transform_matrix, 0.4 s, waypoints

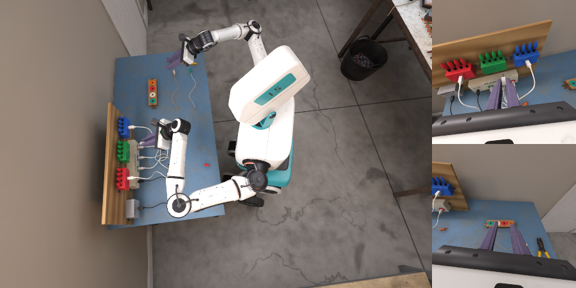R 558 -293 1025, 76 13 -64, 16 -99 0, 34. L 568 139 988, 75 16 -64, 20 -98 0, 12. Base. Camera 155 432 1949, 8 -34 -94, -98 -19 -2
right matrix: 0.631 0.163 0.759 0.558 0.104 -0.987 0.125 -0.293 0.769 -0.001 -0.639 1.025; gripper: 0.034
left matrix: 0.627 0.202 0.752 0.568 0.129 -0.979 0.155 0.139 0.768 -0.001 -0.640 0.988; gripper: 0.012
base: 0.000 0.000 0.000

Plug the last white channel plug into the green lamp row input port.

right matrix: 0.631 0.162 0.758 0.558 0.104 -0.987 0.125 -0.293 0.769 0.000 -0.640 1.025
left matrix: 0.639 0.310 0.704 0.591 0.209 -0.951 0.229 0.169 0.740 0.001 -0.672 0.963; gripper: 0.000
